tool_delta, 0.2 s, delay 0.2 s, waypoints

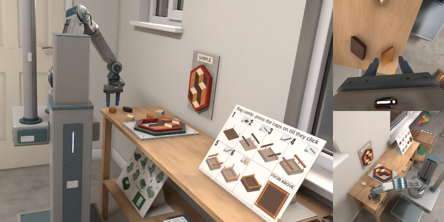R -274 535 1956, 0 100 0, -68 0 -73, 57. Base. Camera 585, 2 27 96, 100 -9 0

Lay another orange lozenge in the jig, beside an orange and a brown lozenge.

R501499506500499500500 B501500500
